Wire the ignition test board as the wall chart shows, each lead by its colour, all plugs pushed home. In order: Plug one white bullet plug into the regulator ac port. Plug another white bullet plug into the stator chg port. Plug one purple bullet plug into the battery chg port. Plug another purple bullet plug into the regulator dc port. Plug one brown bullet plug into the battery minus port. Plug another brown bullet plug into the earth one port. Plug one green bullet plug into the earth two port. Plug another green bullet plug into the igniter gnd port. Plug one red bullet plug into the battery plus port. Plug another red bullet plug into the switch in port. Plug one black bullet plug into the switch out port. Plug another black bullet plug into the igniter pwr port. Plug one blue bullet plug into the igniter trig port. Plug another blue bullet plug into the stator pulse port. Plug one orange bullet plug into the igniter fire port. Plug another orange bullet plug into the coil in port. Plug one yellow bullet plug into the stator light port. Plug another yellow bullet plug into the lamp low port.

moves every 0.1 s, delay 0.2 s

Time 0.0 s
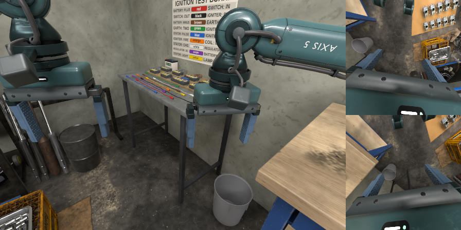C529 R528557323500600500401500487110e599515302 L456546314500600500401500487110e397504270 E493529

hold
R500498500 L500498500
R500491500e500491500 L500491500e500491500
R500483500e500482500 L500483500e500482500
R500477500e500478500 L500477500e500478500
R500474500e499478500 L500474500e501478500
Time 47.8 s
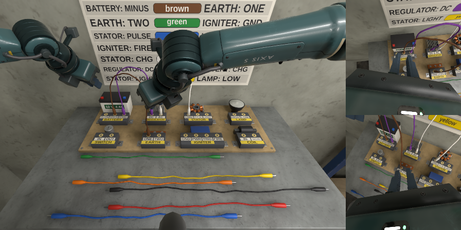C540 R492566345471582550579491560017e581510305 L439566371507581558595513470017e388520281 E500540

R523487495492492488500 L494487483490510512500
R525491495492492487500 L495490483490511511500
R525494495493492487500 L494494482490511511500
R525496495493492487500 L494496482491510512500
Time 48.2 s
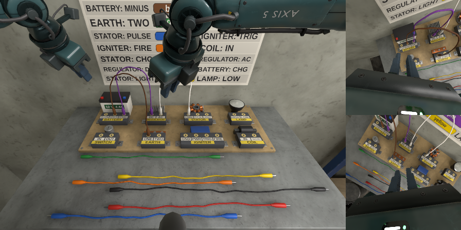C540 R502557343482591538569484571017e584506302 L437556364501589545585523453017e390515281 E500540

R525497495493493487500 L494498482491510512500
R526499495493493487500 L494499482490510512500
R525501495493492488500 L494501482490510511500
R525503495493492488500 L494503482490510511500e505492500
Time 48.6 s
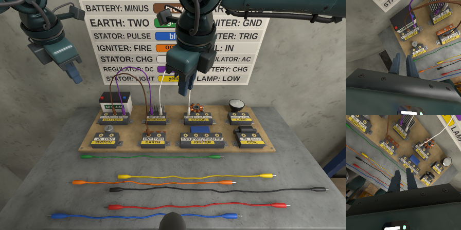C540 R513554340497596526556480580017e585504300 L435554355491594532572528436017e391511281 E500540

R523505496493493487500 L494505483490510512500
R523507496493493487500 L495507484490511512500
R521511496493492487500 L495512485490511511500
R520515496492492487500 L495515486490510511500
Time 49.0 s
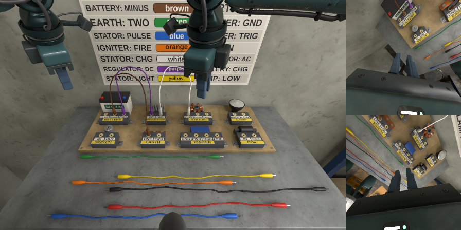C540 R523555338511598518544480587017e586504300 L432555348480596521558529424017e394508281 E500540

R518520497492492487500 L495519487490510511500
R517524497493492487500 L496524488491510511500
R514531497493492487500 L497531490491510511500
R512537498493492488500 L497536492490510511500
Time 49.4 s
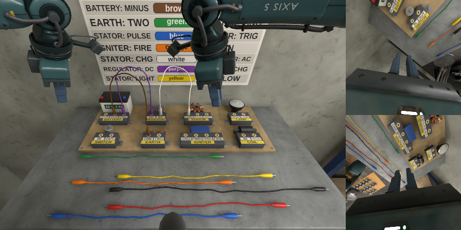C540 R533562337530595508527483595017e584506302 L430561341465593510537523410017e395509284 E500540

R509544499493492488500 L498544494490511511500
R507549500494493488500e480520513 L499549496491511511500e516514520
R505551500494493488500 L499550496491510511500e519515522
R504549499494493489500 L499548497491509510500
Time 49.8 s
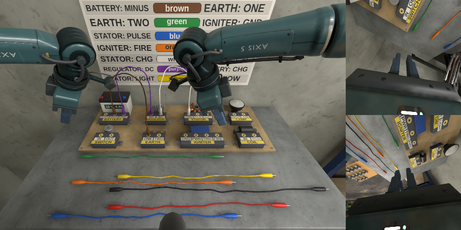C540 R538578336547588503513490599017e580513306 L429578338450587503519514403017e399513290 E500540

R504541499495494491500 L500541497493508508500
R503530500496495493500 L500530498495506506500
R501516500 L500515499497503503500
R500504500499499499500
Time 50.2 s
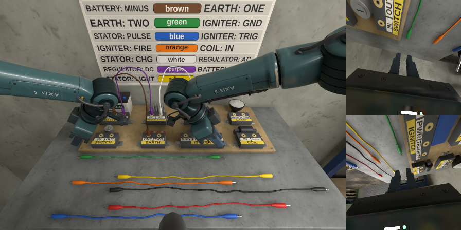C540 R540599336562579501502498600017e570524311 L429598336437578500504503400017e407521299 E500540

L500500500
hold
R500502500 L500501500
R500513500 L500512500
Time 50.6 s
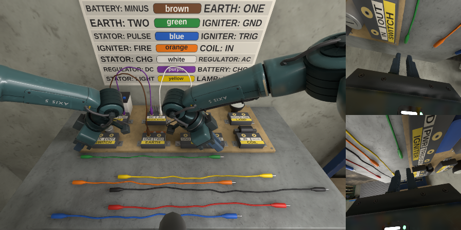C540 R541603336564577501499500600017e568527312 L429602336435576500501500400017e409523301 E500540

R500524500 L500525500
R500526500 L499527499
R500521500 L500521499
R499516500 L501516500e499516502
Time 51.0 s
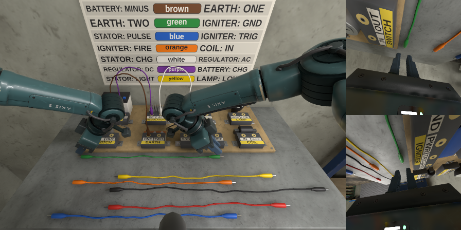C540 R541608336564577500499500600017e567530313 L428608336435576500501500400017e410527302 E500540

R499513500 L500513500e496516500
R500507500 L499507500
hold
hold
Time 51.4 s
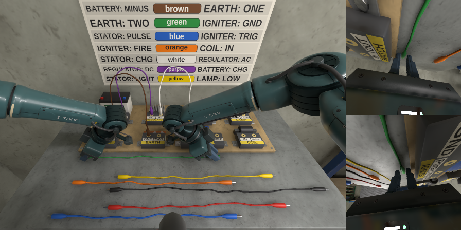C540 R540616336564577501499500600017e565535313 L428616336435576500501500400017e410533303 E500540

R500500500500500500483 L500500500500501500483
hold
hold
hold
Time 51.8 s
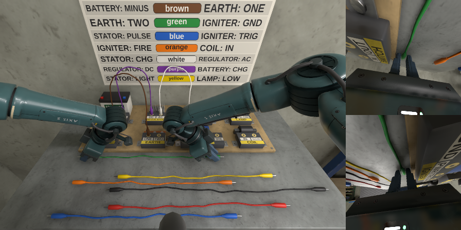C540 R541617336564577501499500600011e566536313 L428616336435576500500500400011e410533303 E500540

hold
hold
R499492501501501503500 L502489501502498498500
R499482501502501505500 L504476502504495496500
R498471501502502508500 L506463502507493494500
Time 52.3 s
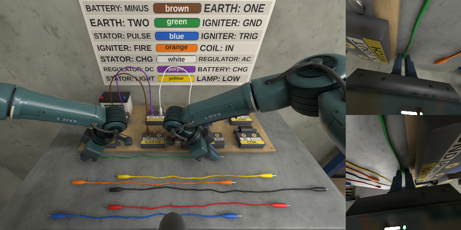C540 R541617336564577501499500600010e565536313 L428616336435576500500500400010e410533303 E500540

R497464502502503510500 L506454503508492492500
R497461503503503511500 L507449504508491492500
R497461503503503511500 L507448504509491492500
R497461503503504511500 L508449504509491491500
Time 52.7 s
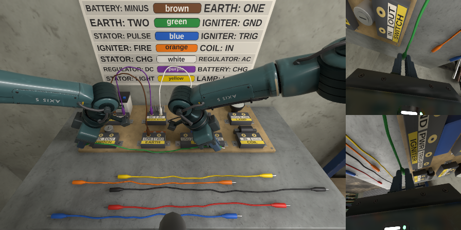C540 R539603337553585502503496600010e573527312 L431598337444583502512511401011e404526299 E500540

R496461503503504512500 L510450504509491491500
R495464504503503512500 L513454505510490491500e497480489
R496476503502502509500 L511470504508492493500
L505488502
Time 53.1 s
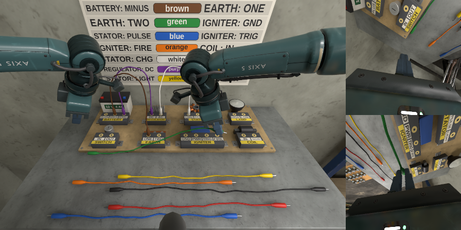C540 R538585338537593504509492599010e583518307 L435576339455589508527522406000e400517292 E500540

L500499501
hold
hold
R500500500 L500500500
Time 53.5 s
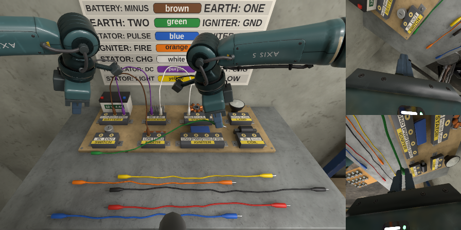C540 R537581338532595504511492599010e587516305 L437570339459590510533525409000e399513290 E500540

hold
R500501495 L502502499499502501517
R500504487499501498500 L504507497498504502500
R500508477498503496500 L508513495497508505500
R500513467497503494500 L511518494495512507500
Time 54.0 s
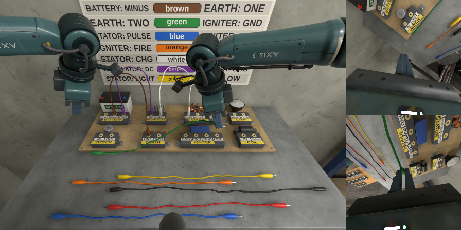C540 R537581338532595504511492599010e587516305 L437570339458590510533525409000e400513290 E500540

R500515461497503494500 L513520492494514508500
R500514459496504494500 L513521492493514508500
R502514459496505493500 L513522492493514508500
R506515460497504493500 L514523493494514508500
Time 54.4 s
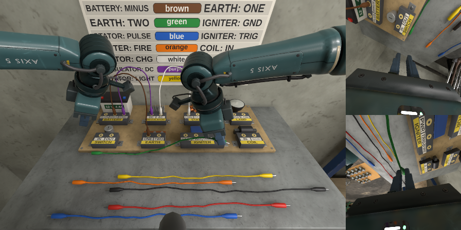C540 R537587324539592500514494599010e586517306 L442578337451587511515521403017e404515295 E500540

R511514464497504494500e499502501 L514523494494513507500
R517512469497503495500 L514523495495512506500
R522511474497503496500 L513522497496511505500
R526509480497503496500 L511521498496508505500
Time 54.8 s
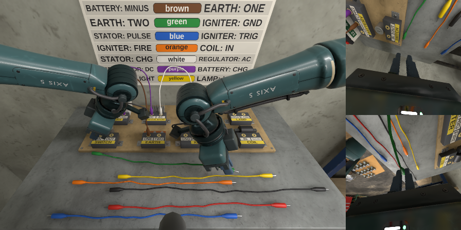C540 R539592309547588494519497598010e584519307 L447586334444582513495513401017e413518301 E500540

R527508485498502497500 L510519499497506504500
R527507486499501497500 L510518500497506503500
R524506487499501497500 L508516500498506503500
R519505490499501498500 L506512499498505502500
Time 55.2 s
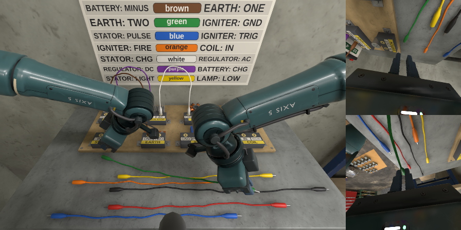C540 R551597298553584488524499597010e590520305 L453597333440578517478504402017e420523306 E500540

R511503495499501499500 L504507500
R504501498
L500501500500500500500
R500500500
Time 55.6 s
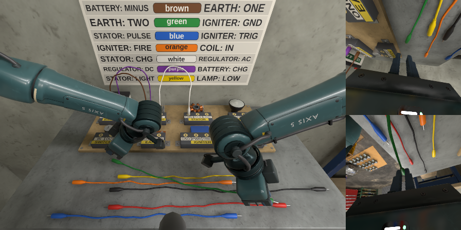C540 R559599294555582486525500597010e597522303 L456602333438577519472500404017e425526308 E500540

hold
L500503499500501500500
L500510498500502500500e502501501
L500518497500503500500
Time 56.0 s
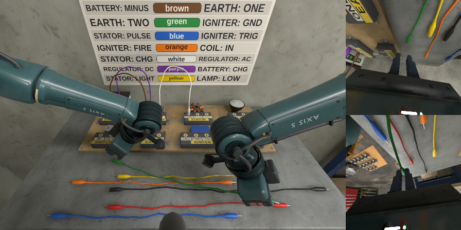C540 R559599293555582486525500597010e597522303 L456603333438576519471501404017e425526308 E500540

L500523496500504500500
L500523496500504500500
L501518498
L500512500
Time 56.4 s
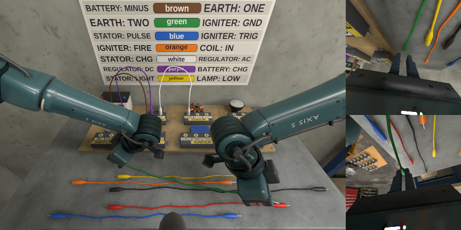C540 R559599293555582486525500597010e597522303 L456611331439576522467500406017e426529309 E500540

L500508500
L500505500
hold
hold
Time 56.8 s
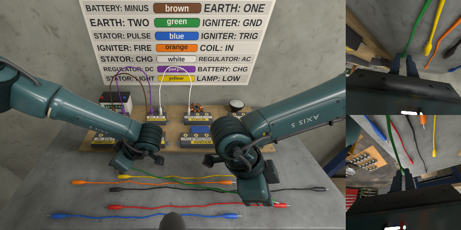C540 R559599293555582486525500597010e597522303 L456616331439576523466500406017e427533310 E500540

L500500500500500500483
hold
hold
hold
